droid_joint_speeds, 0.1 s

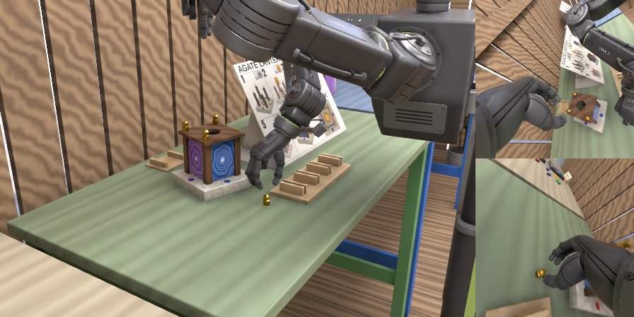R joints 94 -2 -114 115 43 -59 87, 335 158 55, 0 -1 -100, 65 76 0, 27, tips 12 20 104, 20 59 105, 5 59 105, -8 34 55, -18 33 50. L joints 125 60 -94 101 124 -76 -17, 460 198 383, 0 0 -100, -45 89 0, 27, tips 12 -20 105, 20 -59 106, 5 -59 105, -8 -33 55, -18 -33 50. Torso joints 742. Base. Camera -65 1072 502, 43 -83 -36, -89 -46 -1

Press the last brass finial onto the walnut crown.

[-0.21, 0.00, -0.18, -0.11, -0.27, 0.07, 0.04, 0.67, 0.000, 0.000, 0.000, 0.000, 0.000, 0.000, 0.000, 0.000, 0.000, 0.000, 0.000, 0.000, 0.000, 0.000, 0.000, 0.00, 0.00, 0.00, -0.01, 0.00, 0.00, 0.00, 0.67, 0.000, 0.000, 0.000, 0.000, 0.000, 0.000, 0.000, 0.000, 0.000, 0.000, 0.000, 0.000, 0.000, 0.000, 0.000, -0.001, 0.000, 0.000, 0.00]
